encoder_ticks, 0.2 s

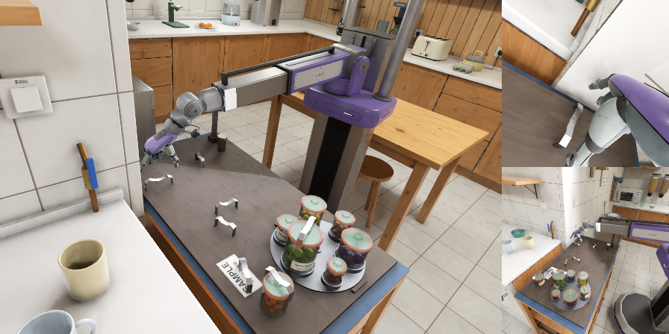R joints 14 83 245 -5 -46 8, 857 -200 86, 0 0 -100, 94 -34 0, 71, tips 8 -12 120, 22 115 114, 7 33 70, -8 29 64, -17 31 56. Torso joints 702. Base. Camera 1367 521 674, -69 -49 -54, -63 77 11
2209,2987,245,1994,1526,2140,71,8,-12,120,22,115,114,7,33,70,-8,29,64,-17,31,56,702,0,0,2048

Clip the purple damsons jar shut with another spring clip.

2211,2984,246,1989,1528,2144,71,8,-13,120,22,115,114,7,33,69,-8,29,62,-17,31,57,702,0,0,2048
